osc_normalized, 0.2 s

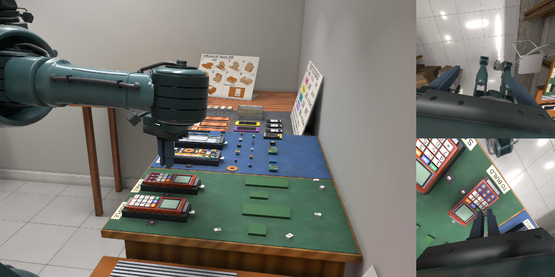R 338 -341 60, 1 0 -100, 16 99 0, 9. L 313 162 269, 0 0 -100, 0 -100 0, 110. Base. Camera -349 -828 428, 83 44 -34, 47 -88 0

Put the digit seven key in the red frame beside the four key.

[-0.069, 0.050, -0.003, -0.004, 0.011, 0.457, 0.85, 0.000, 0.000, 0.000, 0.000, 0.000, 0.000, -1.00, 0.000, 0.000, 0.000]
